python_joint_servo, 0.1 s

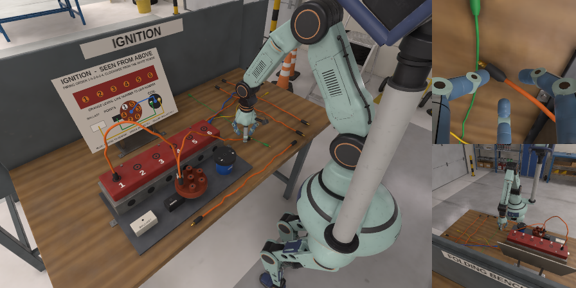R joints 8 23 120 -3 30 -69, 390 -70 885, -2 -4 -100, 45 89 -5, 43, tips 0 -29 146, 26 15 147, -26 15 146. Torso joints 275. Base. Camera 4 670 1621, 43 -58 -69, -80 -60 1
arm.servo_j([0.144, 0.408, 2.098, -0.048, 0.516, -1.206])
arm.gripper.move(0.043)
arm.move_thumb(0.000, -0.029, 0.146)
arm.move_index(0.026, 0.015, 0.147)
arm.move_middle(-0.026, 0.015, 0.146)
torso.move(0.275)
base.move(0.000, 0.000, 0.000)

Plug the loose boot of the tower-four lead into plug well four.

arm.servo_j([0.152, 0.423, 2.100, -0.049, 0.497, -1.213])
arm.move_thumb(0.000, -0.030, 0.146)
arm.move_index(0.025, 0.014, 0.146)
